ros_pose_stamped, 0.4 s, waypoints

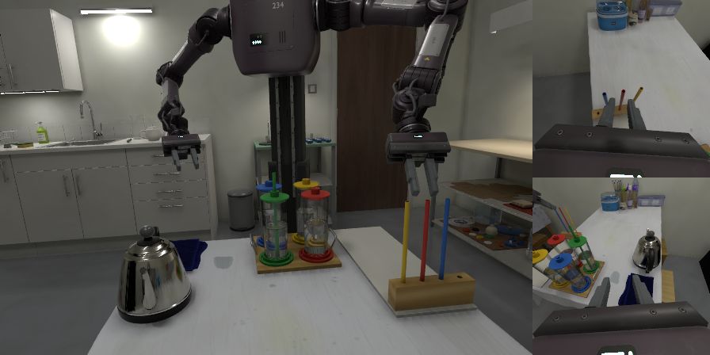R 397 -187 240, 65 54 -53, 64 -77 0, 40. L 556 410 231, 70 8 -71, 12 -99 0, 21. Base. Camera 1196 294 395, -93 -29 -22, -28 96 -4
right_pose: {position: {x: 0.3973, y: -0.1872, z: 0.2399}, orientation: {x: -0.823, y: -0.297, z: -0.456, w: 0.164}}
right_gripper: {position: 0.0399}
left_pose: {position: {x: 0.5564, y: 0.4104, z: 0.2306}, orientation: {x: -0.922, y: -0.057, z: -0.381, w: 0.021}}
left_gripper: {position: 0.0214}
base: {forward: 0.0000, left: 0.0000, turn_left: 0.000}

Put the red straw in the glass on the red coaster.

right_pose: {position: {x: 0.3973, y: -0.1879, z: 0.2395}, orientation: {x: -0.823, y: -0.296, z: -0.456, w: 0.165}}
left_pose: {position: {x: 0.5641, y: 0.4115, z: 0.2224}, orientation: {x: -0.922, y: -0.056, z: -0.382, w: 0.022}}
base: {forward: 0.0001, left: -0.0001, turn_left: 0.000}
